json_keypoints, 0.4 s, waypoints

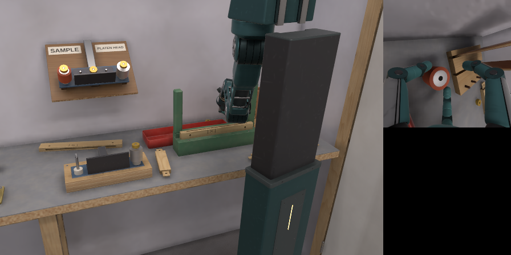R 525 -371 63, 11 -68 -72, -80 -49 34, 72, tips 0 -44 152, 38 22 152, -38 22 152. Base. Camera -706 770 745, 74 -52 -42, -56 -83 2
{"arm": {"points": [511.6, -289.6, 149.8, 561.3, -348.6, 47.1, 488.2, -393.9, 78.5], "thumb": [0.0, -44.1, 152.2], "index": [38.2, 22.1, 152.1], "middle": [-38.1, 22.0, 152.1]}, "base": [0.0, 0.0, 0.000]}

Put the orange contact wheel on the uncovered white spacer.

{"arm": {"points": [512.3, -288.9, 140.6, 550.9, -354.5, 42.3, 499.1, -386.7, 65.0], "thumb": [0.0, -30.4, 152.2], "index": [26.2, 14.9, 152.2], "middle": [-26.1, 14.9, 152.2]}, "base": [-0.1, 0.0, 0.000]}
